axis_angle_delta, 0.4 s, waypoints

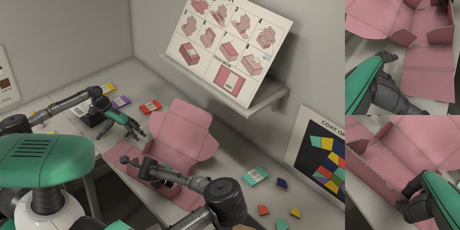R 458 -14 844, -8 0 -100, 99 13 -8, 0, tips 18 41 121, 18 52 122, 7 51 124, -13 49 120, -28 52 109. L 563 271 839, -23 -6 -97, -52 85 7, 96, tips 47 32 110, 24 -128 112, 4 -153 102, -13 -74 122, -40 -123 85. Base. Camera -201 -534 1972, 60 42 -68, 57 -82 0

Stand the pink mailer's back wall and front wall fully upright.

right position: -0.1 -0.2 -1.4; rotation: -0.33 0.85 -0.41 1.0; thumb: 0.4 3.5 -2.1; index: 0.1 -1.4 -0.7; middle: -0.1 -1.2 -0.6; ring: 0.1 -0.3 -0.1; little: 0.0 0.0 0.0
left position: 4.0 -4.1 -0.8; rotation: -0.27 0.96 0.00 3.8; thumb: 0.0 0.0 0.0; index: 0.0 0.0 0.0; ring: 0.0 0.0 0.0
base: 0.0 0.0 0.0
